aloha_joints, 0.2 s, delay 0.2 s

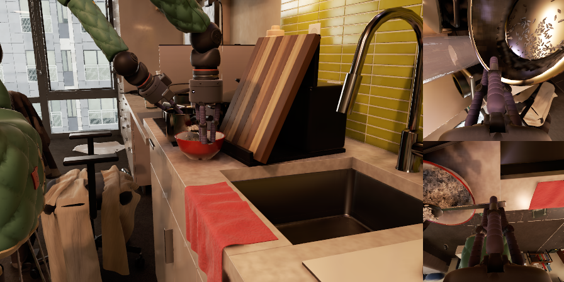R joints -10 37 21 76 -27 52 0, 588 -89 996, -1 -2 -100, 47 -88 1, 20. L joints 9 -4 63 87 -135 27 76, 588 286 1006, 70 22 -68, -34 -74 -58, 14. Torso joints 302. Camera 353 -933 1205, 27 93 -24, 96 -28 0
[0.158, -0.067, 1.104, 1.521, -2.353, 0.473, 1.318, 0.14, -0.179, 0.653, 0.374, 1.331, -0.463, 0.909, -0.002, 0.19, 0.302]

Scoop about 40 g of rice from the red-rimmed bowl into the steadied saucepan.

[0.151, -0.056, 1.103, 1.518, -2.341, 0.493, 1.308, 0.07, -0.157, 0.585, 0.369, 1.383, -0.362, 0.884, -0.093, 0.00, 0.302]
